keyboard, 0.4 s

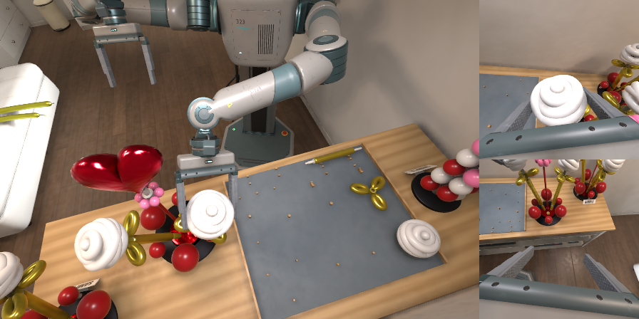R -390 485 618, 2 87 -50, -100 0 -3, 128. L -109 555 169, -2 70 -72, -91 -31 -28, 115. Base. Camera 882, -5 85 52, 100 6 0

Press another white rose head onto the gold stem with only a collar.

L> a2 f4 w1 k1 z13
